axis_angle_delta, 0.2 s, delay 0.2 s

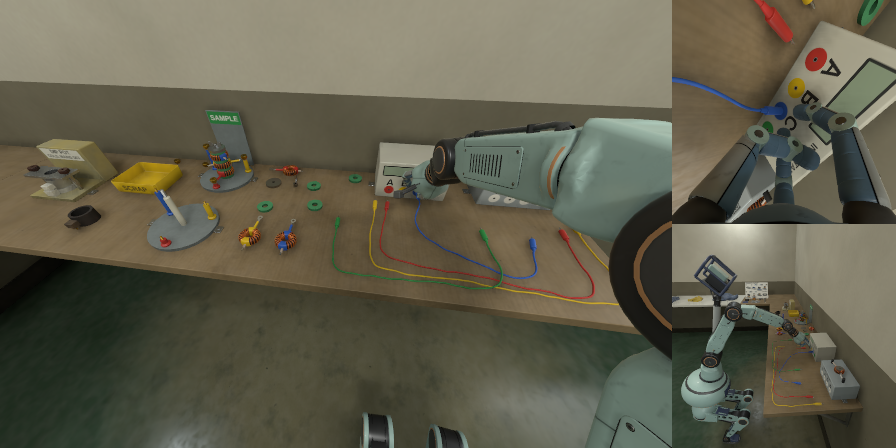R 671 70 889, 66 5 -75, 75 4 66, 31, tips 0 28 103, 18 10 147, -18 10 146. Base. Camera 100 222 1279, 70 11 -70, 15 -99 0

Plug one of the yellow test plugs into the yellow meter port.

position: -3.1 8.0 0.5; rotation: 0.10 0.34 -0.93 2.8; gripper: 3.1; thumb: 0.0 0.0 0.0; index: 0.1 0.0 0.0; middle: -0.1 0.0 -0.1
base: 0.0 0.0 0.0
